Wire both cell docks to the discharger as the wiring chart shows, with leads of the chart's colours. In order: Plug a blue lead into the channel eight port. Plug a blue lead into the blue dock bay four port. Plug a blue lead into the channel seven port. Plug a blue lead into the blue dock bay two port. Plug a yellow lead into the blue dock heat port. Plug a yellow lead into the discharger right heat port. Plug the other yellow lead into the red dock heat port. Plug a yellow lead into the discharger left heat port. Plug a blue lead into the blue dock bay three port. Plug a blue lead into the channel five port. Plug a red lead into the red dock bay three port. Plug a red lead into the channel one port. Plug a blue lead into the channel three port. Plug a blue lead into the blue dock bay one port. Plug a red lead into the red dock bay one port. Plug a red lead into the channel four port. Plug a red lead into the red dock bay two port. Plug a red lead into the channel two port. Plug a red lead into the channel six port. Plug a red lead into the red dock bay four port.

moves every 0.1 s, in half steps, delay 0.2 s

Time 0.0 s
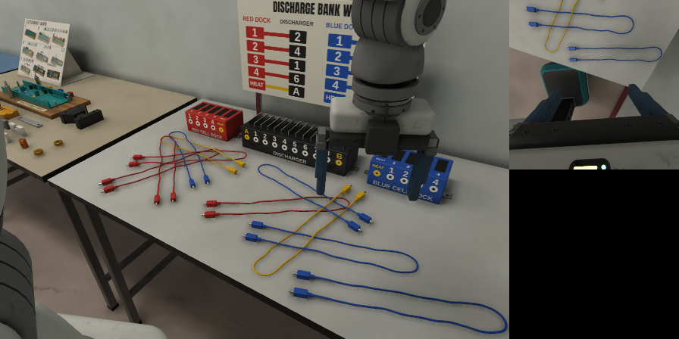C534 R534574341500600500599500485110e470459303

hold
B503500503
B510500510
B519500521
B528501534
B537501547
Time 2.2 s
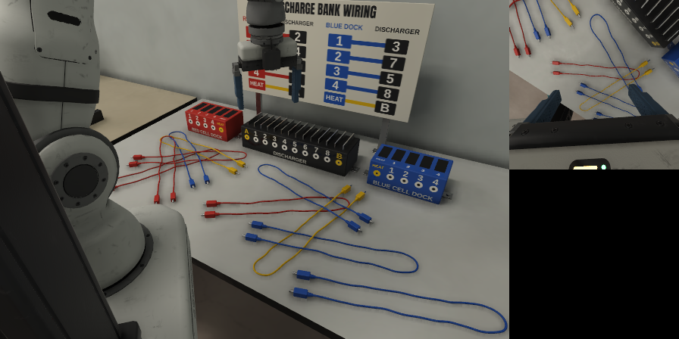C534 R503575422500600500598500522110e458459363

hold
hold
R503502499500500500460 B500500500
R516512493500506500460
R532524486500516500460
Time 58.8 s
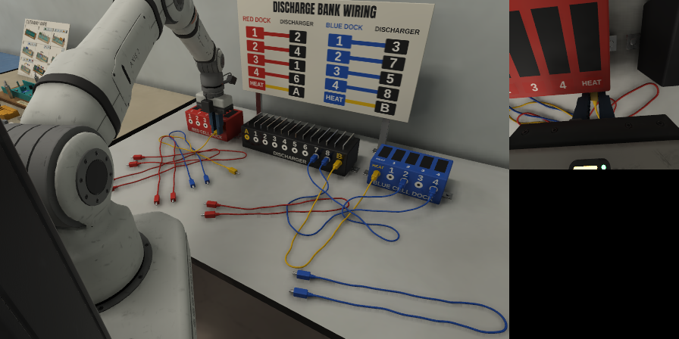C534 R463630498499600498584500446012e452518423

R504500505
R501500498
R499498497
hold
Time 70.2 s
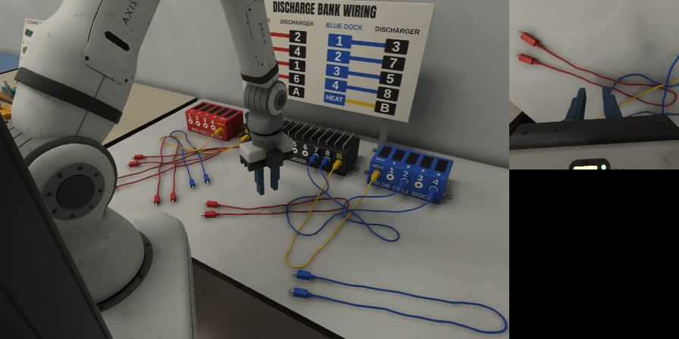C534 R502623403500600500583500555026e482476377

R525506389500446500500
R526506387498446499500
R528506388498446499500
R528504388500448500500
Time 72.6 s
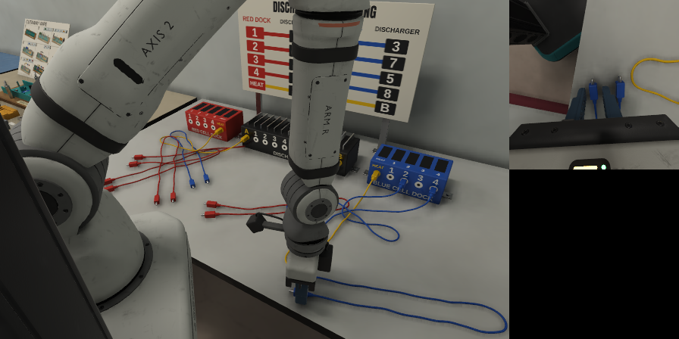C534 R514638349500600500524500597026e510486348

hold
hold
hold
hold
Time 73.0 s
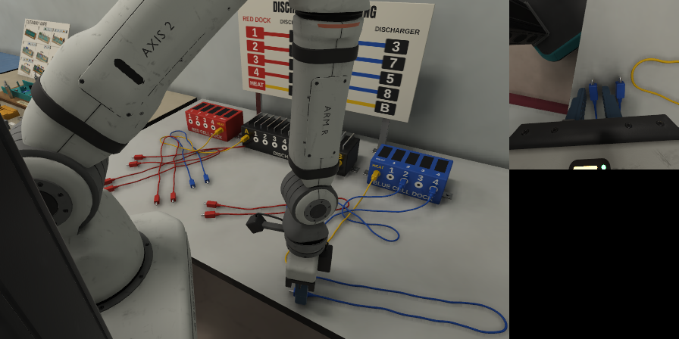C534 R514638349500600500524500597016e510486348

hold
hold
hold
R504480505
R511458509500502500500
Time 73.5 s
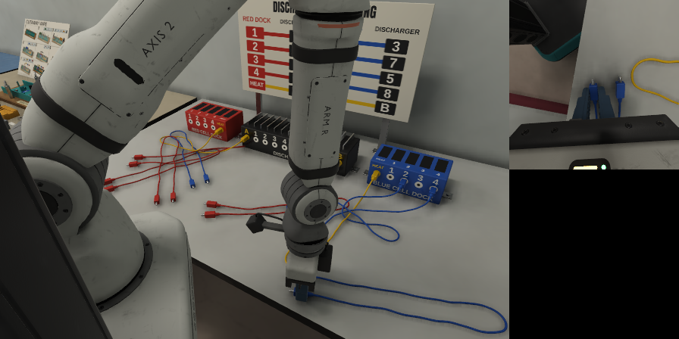C534 R514638349500600500524500597012e510486348

R524434519500510500500
R538424530500522500500
R559436550500544500500
R574460563500562500500
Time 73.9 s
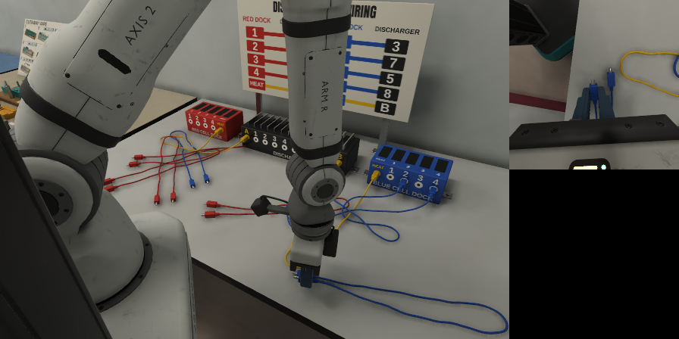C534 R519627352500600500531500595012e500476347

R586484571500572500500
R589496573500574500500
R589500573500576500500
R589500573500576500500
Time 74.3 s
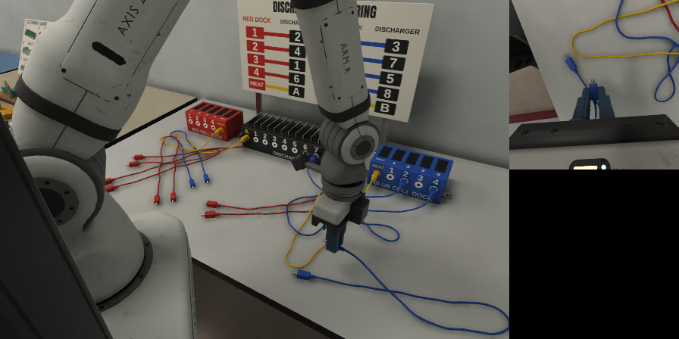C534 R535622366500600500571500571012e500477353

R588500572500576500500
R589500570501576498500
R588502572499576497500
R589502573498576499500
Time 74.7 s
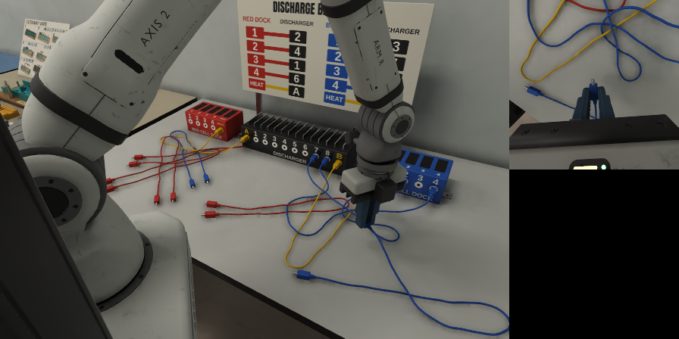C534 R556622382500600500598500518012e506485360

R589500573500576500500
R590500571501576498500
R589500570501568498500
R586502571501558498500
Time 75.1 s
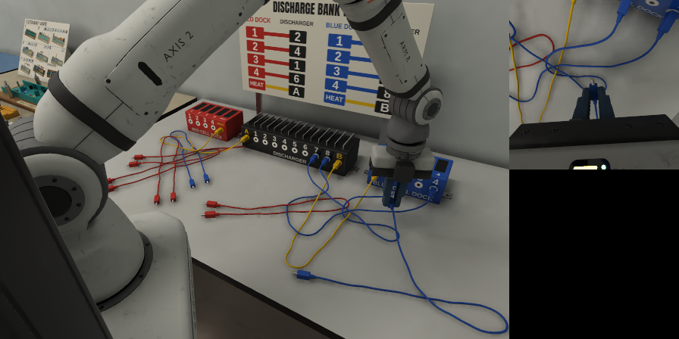C534 R572622395499600500596500472012e513497366

R574516563500536500500
R559530552501518498500
R538538534
R519534519
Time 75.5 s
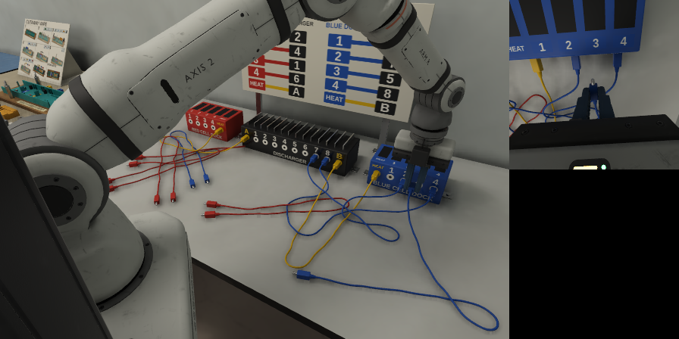C534 R587625408499600499584500446012e519513373

R506522506
hold
R502500501
hold
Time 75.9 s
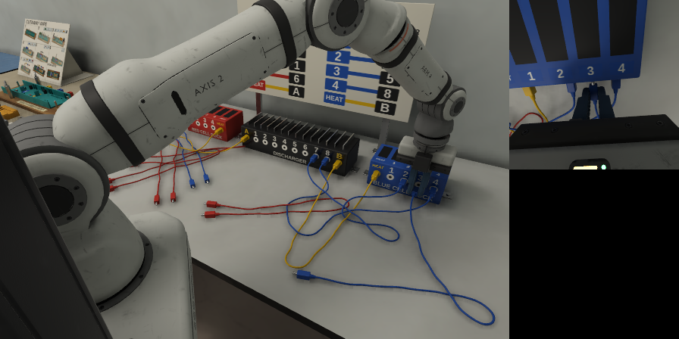C534 R589630410500600500584500446012e521519374

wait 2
R502498504
R505498508
R507500511
R507500511
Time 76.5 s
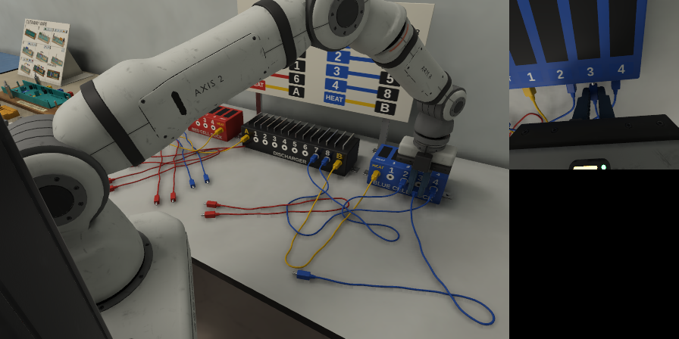C534 R590630411500600500584500446012e521519374

R508500514
R509500517500500500500
R512500519
R512500519
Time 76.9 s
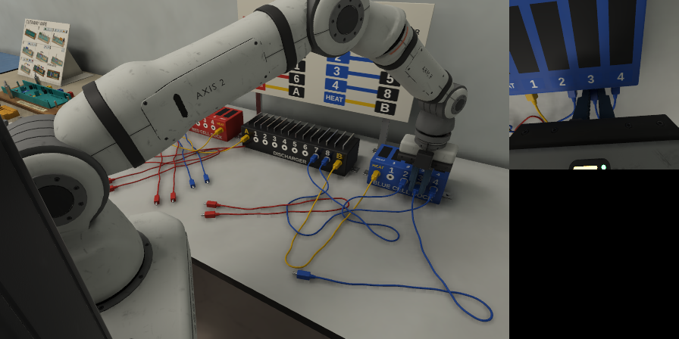C534 R591630412500600499584500446012e521522376

R510500518
R507500511
R503500507
R500500500
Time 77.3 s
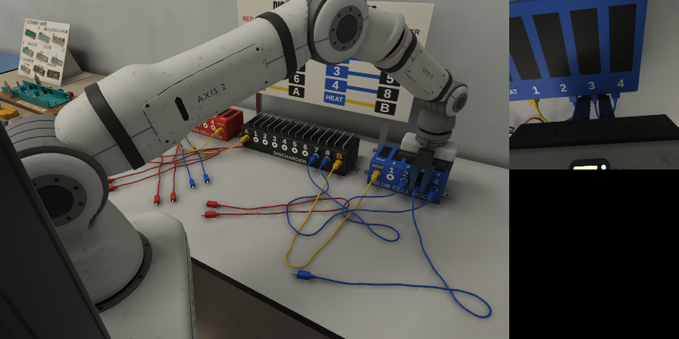C534 R592630414499600499584500446012e522524376

R498500499
hold
hold
R498500499500500500514
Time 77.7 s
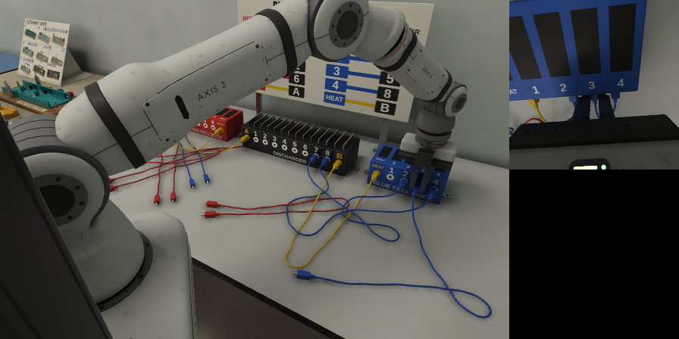C534 R592630414500600500584500446012e521523376

hold
hold
hold
R498496499
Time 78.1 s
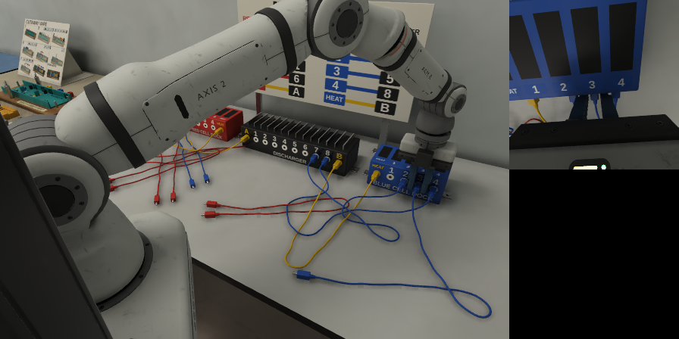C534 R592630414500600500584500446026e521522376

R498480496
R492460490
R477448477500496500500
R456452464499490502500
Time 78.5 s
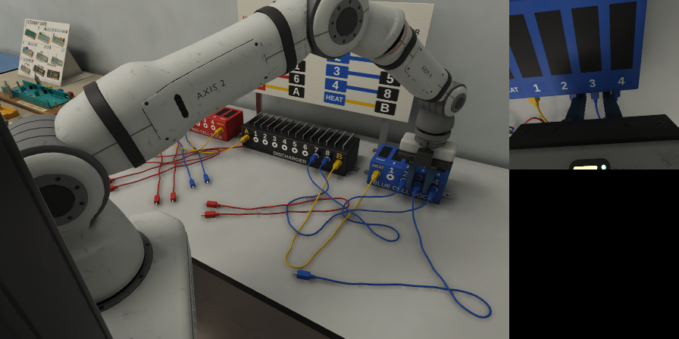C534 R591628413500600500584500446026e520519375

R435472449499470502500
R420494440500448500500
R409506433500430500500
R407508434500422500500
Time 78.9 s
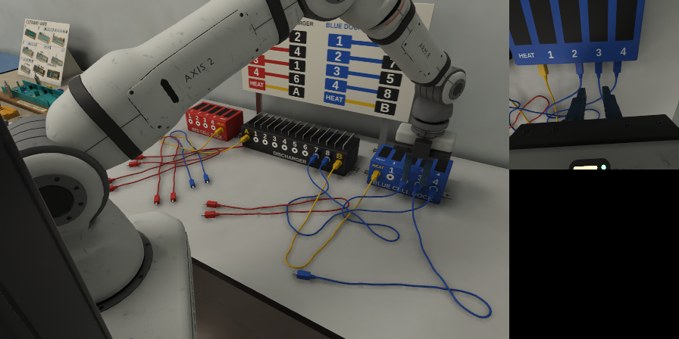C534 R581620405500600500591500458026e514503370

R407508434499420502500
R408508432499418502500
R408508432499418502500
R408508432499418502500
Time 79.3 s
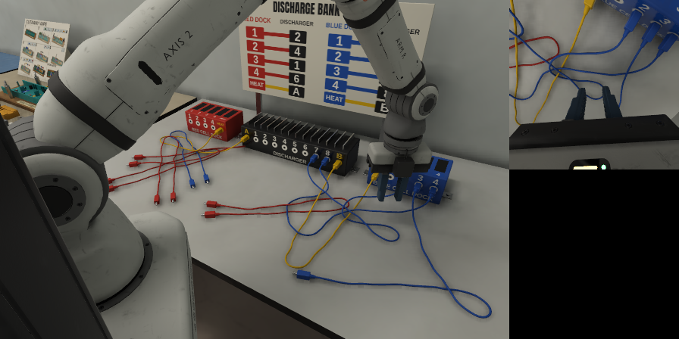C534 R562622392500600500599500511026e508490364

R408508432500418500500
R408508432502418501500
R407508434499418502500
R408508435499420502500
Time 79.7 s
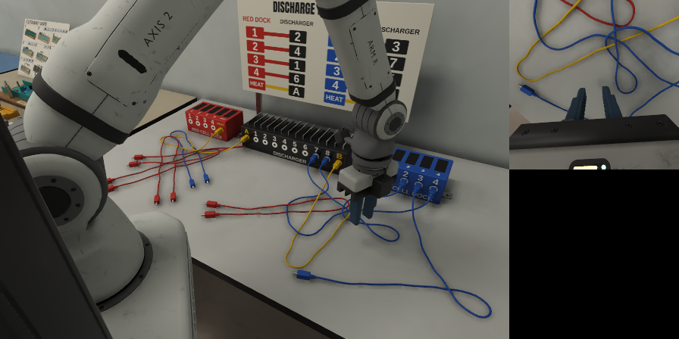C534 R544623378501600500577499563026e502481359

R410508436499430502500
R418508439500442500500
R436506452500464500500
R454504468500482500500
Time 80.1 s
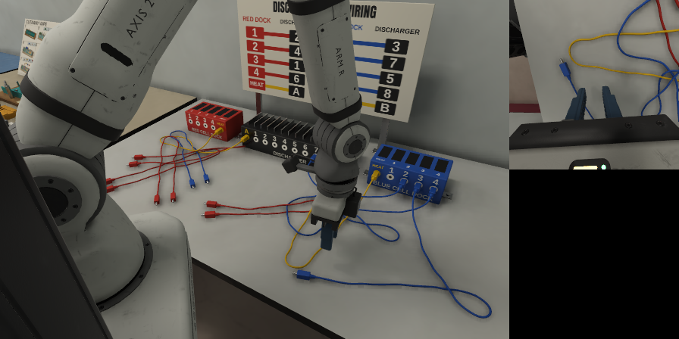C534 R525625365500600500535500594026e498477354

R475502483
hold
hold
hold
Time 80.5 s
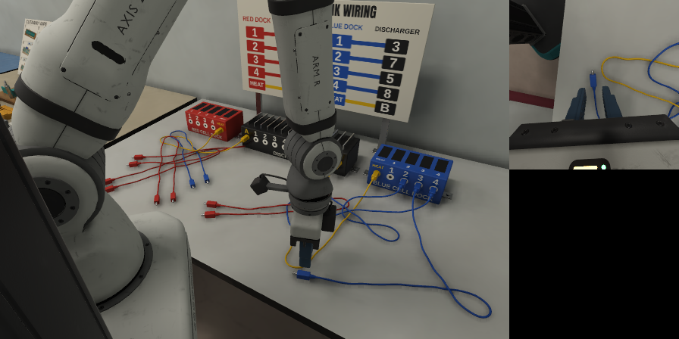C534 R517625359500600500523500597026e498475352

R500514500
R500530500
R500548500499502502500
R501554498
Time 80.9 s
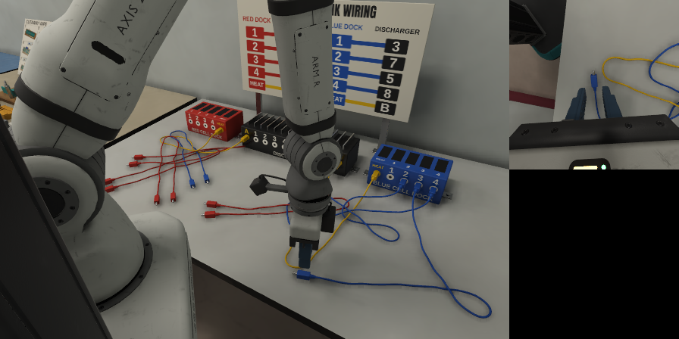C534 R517627358500600500523500597026e500478353

R501546498
R501532498
R500516500
hold
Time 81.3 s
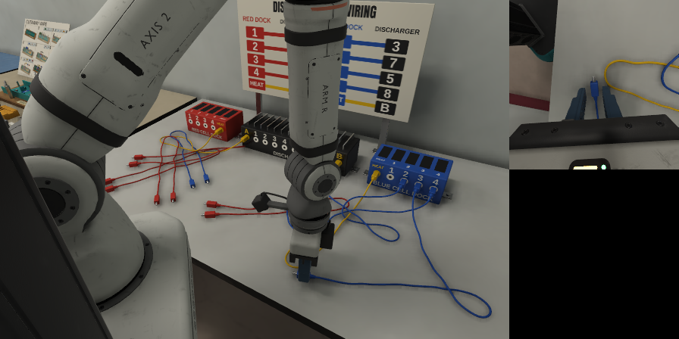C534 R517637358499600500524500597026e508486355

hold
R500500500501500498474
hold
R500500500500500500500
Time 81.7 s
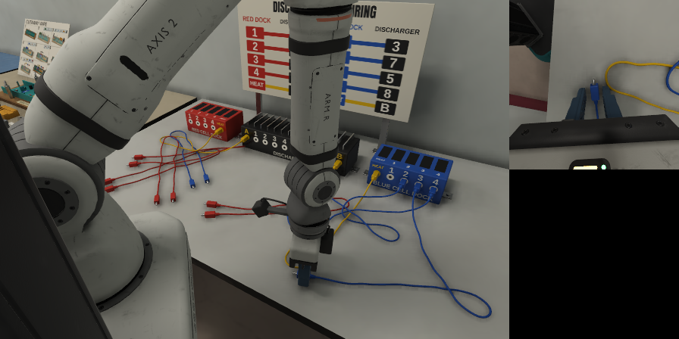C534 R517638358500600500524500597026e508486355

hold
hold
hold
hold
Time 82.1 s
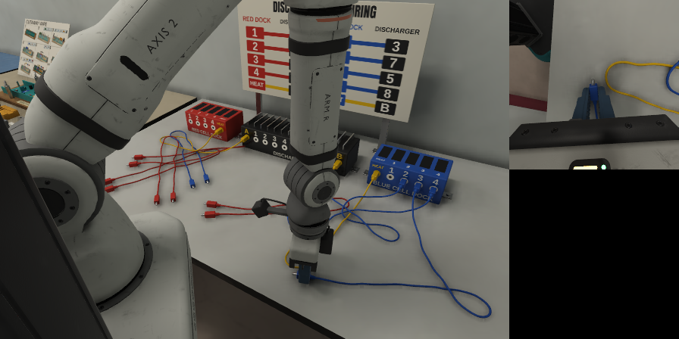C534 R517638358500600500524500597012e508486355

hold
R501480505498500499500
R501456514500502500500
R498432534500510500500
R498424553500522500500
R498438581500544500500
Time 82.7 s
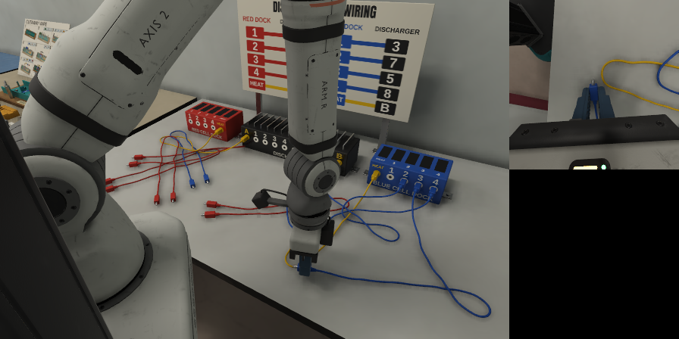C534 R517631361500600500527500596012e502480356

R498462599500562500500
R499484614500572500500
R500496617502574501500
R500500617502576501500
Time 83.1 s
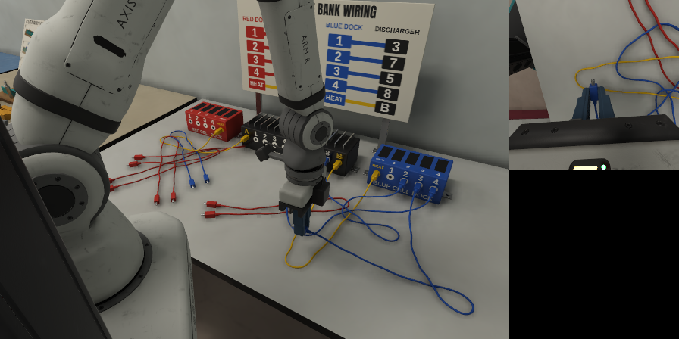C534 R517622380500600499561500579012e491475364

R500500617502576501500
R500502617500576500500
R500502617500576500500
R500502617500576500500
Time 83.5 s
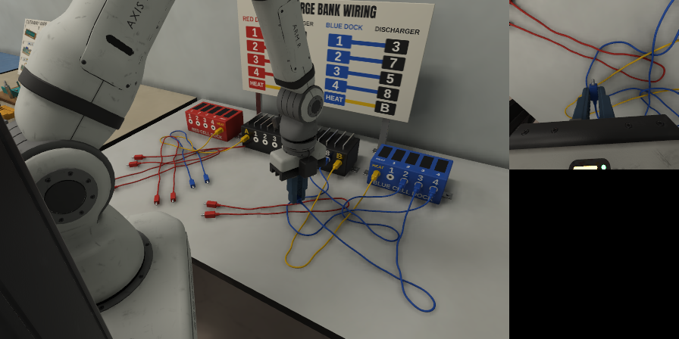C534 R517622403500600499593500538012e487479376

R500500617501576498500
R500500617501576498500
R500500617502574501500
R500500617502568501500
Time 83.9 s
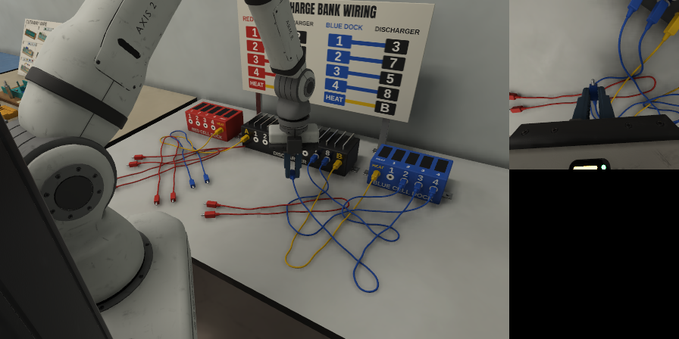C534 R517622427500600499599500485012e484485388

R500502612500558500500
R501514599501538498500
R505528580503518499500
R508538552
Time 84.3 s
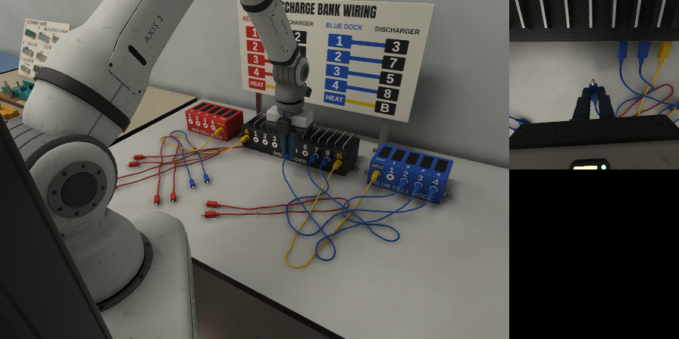C534 R517624452500600499585500447012e482495398

R508536526
R505522508500500500500
R502508501
hold
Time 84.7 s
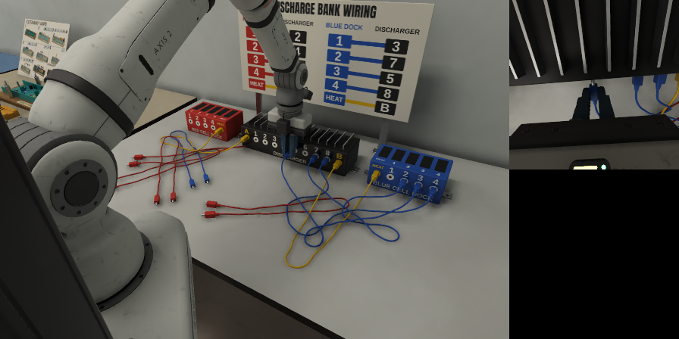C534 R518630457500600500584500446012e484502403

hold
R503498502
R508498507
R509500512
R509500512
